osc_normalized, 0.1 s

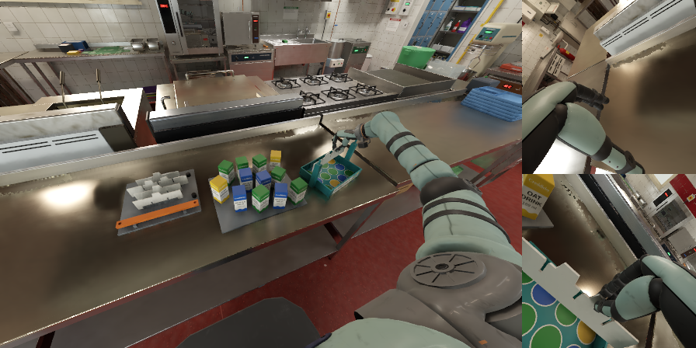R 546 -569 124, 12 2 -99, 96 26 12, 0, tips 13 34 104, 17 44 106, 3 45 105. L 420 502 336, 0 0 -100, -77 -64 0, 81, tips 13 10 103, 18 -89 104, 3 -90 105. Base. Head -22 41. Camera 109 -32 567, 65 -28 -71, -37 -93 3

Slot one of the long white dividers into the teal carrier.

[-0.002, 0.005, -0.022, 0.000, 0.000, 0.000, 1.00, 0.000, 0.000, 0.000, 0.000, 0.000, 0.000, 0.000, 0.000, 0.000, 0.000, 0.000, 0.000, 0.000, 0.000, 0.000, -1.00, 0.000, 0.000, 0.000, 0.000, 0.000, 0.000, 0.000, 0.000, 0.000, 0.000, 0.000, 0.000, 0.000, 0.000]
